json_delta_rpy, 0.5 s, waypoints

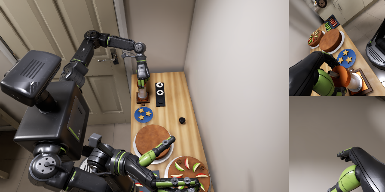R 487 -276 572, 94 30 17, 27 -94 20, 96, tips 15 -12 123, 21 106 124, 4 106 125, -13 107 122, -28 104 102. L 382 352 159, 1 1 -100, -7 100 1, 51, tips 14 -12 124, 23 -78 125, 7 -78 125, -10 -43 56, -22 -41 51. Base. Camera 416 -413 992, -2 62 -78, 100 -3 -5

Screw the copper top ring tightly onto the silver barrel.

{"right": {"position": {"x": 0.0, "y": -0.2, "z": -0.1}, "rotation": {"roll": 0.1, "pitch": 0.0, "yaw": 0.0}}, "left": {"position": {"x": -0.1, "y": 2.1, "z": -2.1}, "rotation": {"roll": -0.1, "pitch": 0.9, "yaw": -61.2}, "grip": 0.38, "thumb": {"thumb_x": 2.5, "thumb_y": -30.1, "thumb_z": -6.0}, "index": {"index_x": -1.9, "index_y": 15.4, "index_z": -2.7}, "middle": {"middle_x": 0.0, "middle_y": 15.0, "middle_z": -3.8}, "ring": {"ring_x": -0.1, "ring_y": -0.3, "ring_z": -0.2}, "little": {"little_x": 0.4, "little_y": 0.0, "little_z": 0.0}}, "base": {"forward": 0.0, "left": 0.1, "turn_left": 0.0}}
